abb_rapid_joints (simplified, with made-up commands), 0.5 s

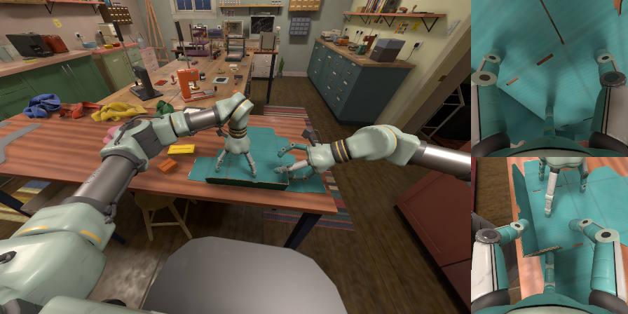R joints 94 55 -97 114 -78 45 -102, 483 -94 88, 16 76 -63, 78 -49 -39, 73, tips 0 -44 147, 38 22 147, -40 23 147. L joints 84 19 -80 85 -138 121 21, 542 66 15, 0 0 -100, 100 -5 0, 142, tips 0 82 147, 71 -41 146, -71 -41 146. Torso joints 283. Base. Camera 106 10 464, 73 11 -68, 14 -99 0
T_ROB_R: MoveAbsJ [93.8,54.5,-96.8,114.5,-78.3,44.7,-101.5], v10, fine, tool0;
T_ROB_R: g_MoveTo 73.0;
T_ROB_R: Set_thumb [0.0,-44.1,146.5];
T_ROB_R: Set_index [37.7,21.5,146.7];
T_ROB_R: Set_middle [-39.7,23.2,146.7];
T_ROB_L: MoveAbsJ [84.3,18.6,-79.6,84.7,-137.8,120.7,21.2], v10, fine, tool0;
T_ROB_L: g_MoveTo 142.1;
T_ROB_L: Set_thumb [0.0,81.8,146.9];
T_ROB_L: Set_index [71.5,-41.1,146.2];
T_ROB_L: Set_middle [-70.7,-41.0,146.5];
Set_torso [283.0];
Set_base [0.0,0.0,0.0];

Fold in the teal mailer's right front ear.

T_ROB_R: MoveAbsJ [87.4,49.6,-92.2,110.5,-70.7,46.1,-115.3], v100, fine, tool0;
T_ROB_R: g_MoveTo 71.6;
T_ROB_R: Set_thumb [0.0,-43.4,145.8];
T_ROB_R: Set_index [38.0,21.6,146.7];
T_ROB_R: Set_middle [-37.8,22.6,146.6];
T_ROB_L: MoveAbsJ [83.7,18.6,-80.0,84.8,-138.0,120.4,21.0], v10, fine, tool0;
T_ROB_L: g_MoveTo 132.9;
T_ROB_L: Set_thumb [0.0,79.0,148.0];
T_ROB_L: Set_index [67.5,-38.0,148.2];
T_ROB_L: Set_middle [-65.5,-41.6,148.2];
Set_base [0.1,0.0,0.0];
